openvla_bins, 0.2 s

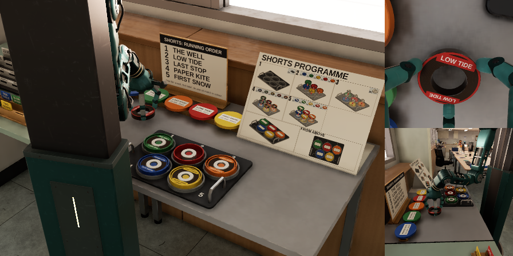R -181 -67 1830, 2 85 53, -80 33 -49, 82, tips 0 -49 152, 43 25 152, -43 25 153. Base. Camera 954, -2 -85 -53

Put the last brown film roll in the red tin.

128 126 127 128 128 128 116 128 128 128 128 128 128 128 128 128 128 128 128
